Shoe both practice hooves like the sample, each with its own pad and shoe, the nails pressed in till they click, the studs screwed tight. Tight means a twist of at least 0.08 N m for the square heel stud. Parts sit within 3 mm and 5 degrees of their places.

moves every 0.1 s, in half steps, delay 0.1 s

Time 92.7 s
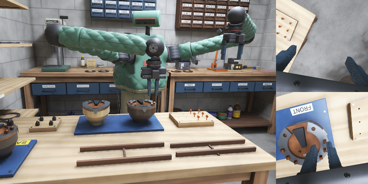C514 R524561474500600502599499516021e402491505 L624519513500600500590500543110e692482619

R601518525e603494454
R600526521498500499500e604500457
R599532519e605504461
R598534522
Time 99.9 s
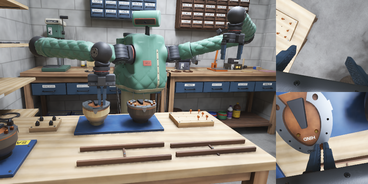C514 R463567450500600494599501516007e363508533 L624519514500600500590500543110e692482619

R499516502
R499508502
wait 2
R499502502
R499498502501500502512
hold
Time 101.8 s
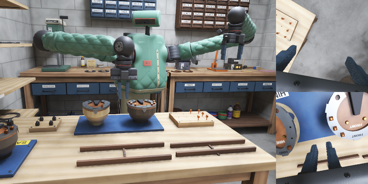C514 R491560455500600496599501516019e382497517 L624519513500600500590500543110e692482619

R603498526502500499500e586480444
R605498524e587476448
R605498524
R603498525
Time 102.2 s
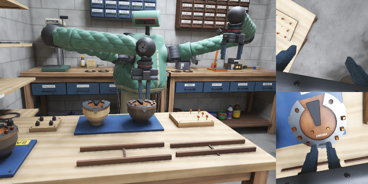C514 R513560460499600497599501516019e398492507 L624519513500600500590500543110e692482619

R603502525502500499500
R600512523e600490457
R600522523e600498459
R598530524e604502462
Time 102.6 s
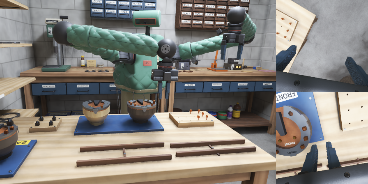C514 R535563464499600498599501516019e417489499 L624519513500600500590500543110e692482619

R596532522502500499500
R596532522
R593532521501500498500
R592532522e599518476
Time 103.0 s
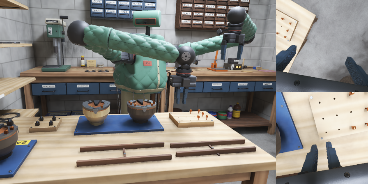C514 R557570469499600499599501516019e437491492 L624519513500600500590500543110e692482619

R580532519e593516482
R565536517
R545542512500500500500
R523544506
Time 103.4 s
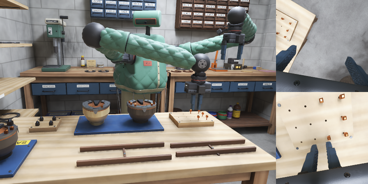C514 R573579472500600499599501516019e451494490 L624519514500600500590500543110e692482619

R507544504
R499528502
hold
hold
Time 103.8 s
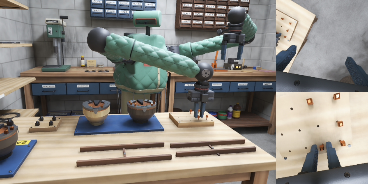C514 R575586472500600500599500516019e453497489 L624519513500600500590500543110e692482619

hold
R498496501500500500480
hold
hold
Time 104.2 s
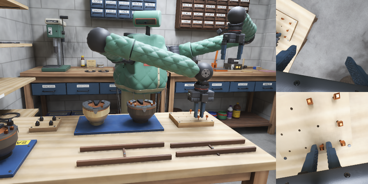C514 R575586472500600500599500516008e453497489 L624519514500600500590500543110e692482619

hold
hold
hold
R499472502
R496444501e503480503
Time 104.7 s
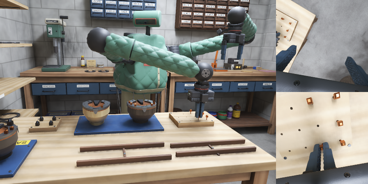C514 R575585472500600500599500516007e453497489 L624519513500600500590500543110e692482619

R481420499e490468507
R463416496e469472509
R437430489e449482511
R412448482e429494512
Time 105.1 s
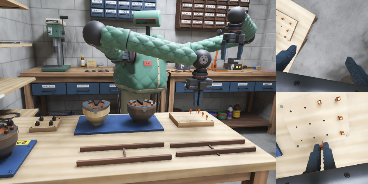C514 R567568471500600499599500516007e444489492 L624519514500600500590500543110e692482619

R401460481e419502515
R399462481e422500518
R403462482502500501500e429498520
R401460483
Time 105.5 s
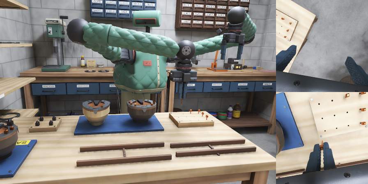C514 R546561467500600500599500516007e424487497 L624519513500600500590500543110e692482619

R402460484
R403466482
R401476481e433510528
R397486482e434512529
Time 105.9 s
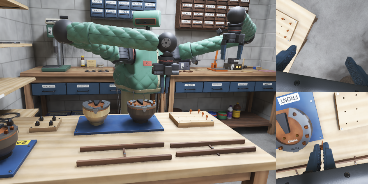C514 R525554463500600500599500516007e405489504 L624519513500600500590500543110e692482619

R397492482501500502500e435520529
R399496483e440522530
R399498481e440526532
R399496481e443526533
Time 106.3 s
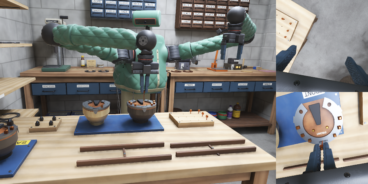C514 R502554458499600501599500516007e388493513 L624519513500600500590500543110e692482619

R397496482499500502500e445524534
R398496484e448524536
R397496482e448526538
R397496482501500502500e452528537
